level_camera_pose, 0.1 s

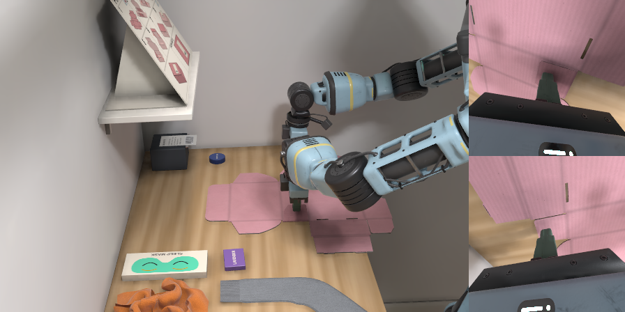R 141 893 1772, -9 100 -1, 2 0 -100, 0. L 127 914 1541, 0 95 31, 0 31 -95, 0. Base. Camera 1716, -2 44 90, 100 5 0
R535723693491600499502500400000 L532728635500595531500531405000 B500500500

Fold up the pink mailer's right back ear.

R533725699498600500501500400000 L532730635500595531500531405000
